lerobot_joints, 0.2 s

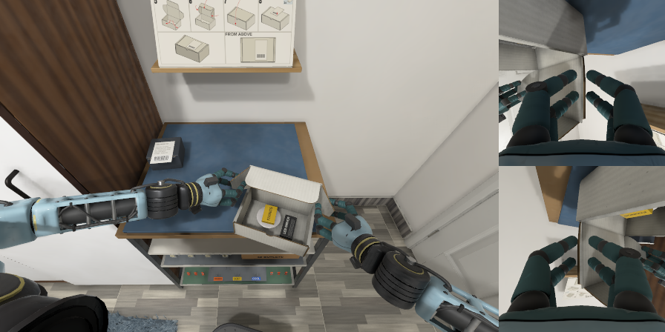R joints 22 63 -62 132 -11 -38 -31, 458 -111 148, 78 45 -44, -54 83 -12, 14, tips 19 -13 131, 19 17 131, -19 17 131, -19 -17 131. L joints 34 71 -68 123 5 -15 -41, 483 142 148, 68 -59 -44, 69 71 13, 12, tips 18 14 131, 19 -15 131, -19 -12 131, -19 15 131. Torso joints 749. Base. Head 14 48. Camera 130 19 647, 65 16 -74, 24 -97 0
{"right_j1.pos": 21.6, "right_j2.pos": 63.2, "right_j3.pos": -61.9, "right_j4.pos": 132.1, "right_j5.pos": -10.6, "right_j6.pos": -37.6, "right_j7.pos": -30.7, "right_grip.pos": 13, "right_thumb_x.pos": 18.7, "right_thumb_y.pos": -13.3, "right_thumb_z.pos": 130.9, "right_index_x.pos": 18.6, "right_index_y.pos": 17.0, "right_index_z.pos": 130.6, "right_middle_x.pos": -18.6, "right_middle_y.pos": 17.0, "right_middle_z.pos": 130.7, "right_ring_x.pos": -18.6, "right_ring_y.pos": -17.3, "right_ring_z.pos": 130.6, "left_j1.pos": 33.7, "left_j2.pos": 71.3, "left_j3.pos": -68.4, "left_j4.pos": 123.3, "left_j5.pos": 5.0, "left_j6.pos": -14.8, "left_j7.pos": -40.8, "left_grip.pos": 11, "left_thumb_x.pos": 18.5, "left_thumb_y.pos": 13.7, "left_thumb_z.pos": 131.1, "left_index_x.pos": 18.6, "left_index_y.pos": -14.7, "left_index_z.pos": 131.1, "left_middle_x.pos": -18.6, "left_middle_y.pos": -12.2, "left_middle_z.pos": 131.4, "left_ring_x.pos": -18.6, "left_ring_y.pos": 14.5, "left_ring_z.pos": 131.0, "t1.pos": 748.5, "forward.pos": 0.0, "left.pos": 0.0, "turn_left.pos": 0.0, "pan.pos": 13.9, "tilt.pos": 48.0}

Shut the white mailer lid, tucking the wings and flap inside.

{"right_j1.pos": 21.6, "right_j2.pos": 63.2, "right_j3.pos": -61.9, "right_j4.pos": 132.1, "right_j5.pos": -10.6, "right_j6.pos": -37.6, "right_j7.pos": -30.7, "right_grip.pos": 5, "right_thumb_x.pos": 18.7, "right_thumb_y.pos": -8.3, "right_thumb_z.pos": 130.9, "right_index_x.pos": 18.6, "right_index_y.pos": 13.0, "right_index_z.pos": 130.6, "right_middle_x.pos": -18.6, "right_middle_y.pos": 13.0, "right_middle_z.pos": 130.7, "right_ring_x.pos": -18.6, "right_ring_y.pos": -13.3, "right_ring_z.pos": 130.6, "left_j1.pos": 33.8, "left_j2.pos": 71.4, "left_j3.pos": -68.4, "left_j4.pos": 123.3, "left_j5.pos": 5.0, "left_j6.pos": -15.0, "left_j7.pos": -40.8, "left_grip.pos": 3, "left_thumb_x.pos": 18.5, "left_thumb_y.pos": 8.7, "left_thumb_z.pos": 131.1, "left_index_x.pos": 18.6, "left_index_y.pos": -9.7, "left_index_z.pos": 131.1, "left_middle_x.pos": -18.6, "left_middle_y.pos": -6.2, "left_middle_z.pos": 131.4, "left_ring_x.pos": -18.6, "left_ring_y.pos": 9.5, "left_ring_z.pos": 131.0, "t1.pos": 748.5, "forward.pos": 0.0, "left.pos": 0.0, "turn_left.pos": 0.0, "pan.pos": 14.0, "tilt.pos": 48.0}
